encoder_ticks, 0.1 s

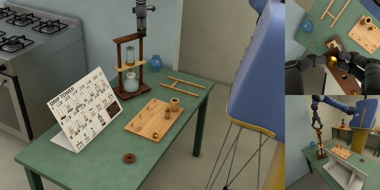R joints 119 41 -125 95 -74 20 20, 815 -340 396, -1 0 -100, -50 87 0, 28, tips 0 -26 158, 15 24 160, -15 24 160. Torso joints 748. Base. Camera 11 1191 1136, 38 -73 -57, -89 -46 0
3405,2513,631,3131,1203,2277,2280,28,0,-26,158,15,24,160,-15,24,160,748,0,0,2048

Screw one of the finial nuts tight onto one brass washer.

3423,2504,599,3136,1227,2289,2004,28,0,-26,158,15,24,160,-15,25,160,747,0,0,2048
